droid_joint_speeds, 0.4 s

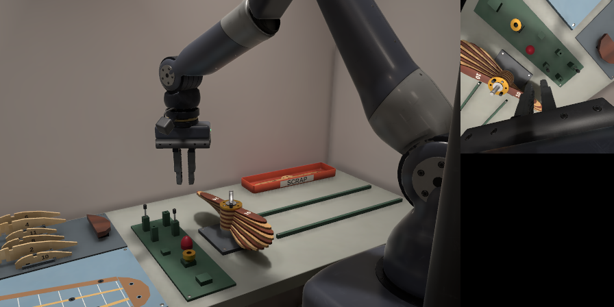R joints -21 44 75 0 61 52, 535 187 142, 0 0 -100, 51 86 -1, 14. Torso joints 519. Base. Camera -277 539 476, 83 -47 -30, -50 -87 0

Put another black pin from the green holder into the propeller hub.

[-0.12, 0.43, -0.71, 0.00, 0.28, -0.56, 0.87, 0.000, 0.000, 0.000, 0.000]
